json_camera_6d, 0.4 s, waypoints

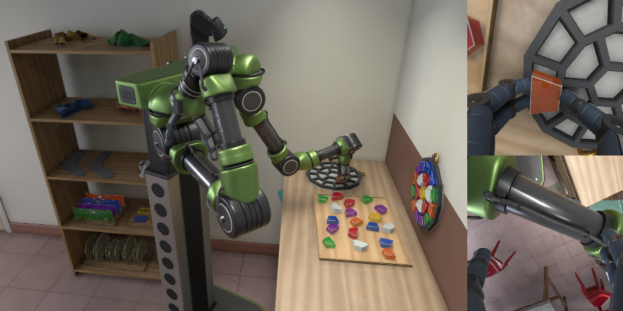R -106 -22 936, 2 89 46, 87 22 -45, 126, tips 0 -75 146, 12 74 147, -12 74 147. L 552 108 1918, 2 89 46, -9 -46 88, 30, tips 0 24 145, 12 -23 146, -12 -23 147. Base. Camera 1855, -2 -89 -46
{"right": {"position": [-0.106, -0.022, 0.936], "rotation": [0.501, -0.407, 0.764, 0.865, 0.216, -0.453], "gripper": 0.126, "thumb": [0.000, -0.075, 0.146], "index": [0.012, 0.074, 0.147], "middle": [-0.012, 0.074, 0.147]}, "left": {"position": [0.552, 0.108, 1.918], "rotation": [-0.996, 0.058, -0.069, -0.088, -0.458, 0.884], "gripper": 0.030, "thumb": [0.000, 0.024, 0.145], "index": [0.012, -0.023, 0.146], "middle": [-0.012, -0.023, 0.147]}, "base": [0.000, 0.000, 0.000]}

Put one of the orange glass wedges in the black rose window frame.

{"right": {"position": [-0.106, -0.022, 0.936], "rotation": [0.501, -0.409, 0.763, 0.865, 0.216, -0.453], "gripper": 0.126, "thumb": [0.000, -0.075, 0.146], "index": [0.012, 0.074, 0.147], "middle": [-0.012, 0.074, 0.147]}, "left": {"position": [0.551, 0.126, 1.926], "rotation": [-0.995, 0.061, -0.078, -0.097, -0.458, 0.884], "gripper": 0.015, "thumb": [0.000, 0.015, 0.142], "index": [0.012, -0.015, 0.144], "middle": [-0.012, -0.015, 0.144]}, "base": [0.000, 0.000, 0.000]}
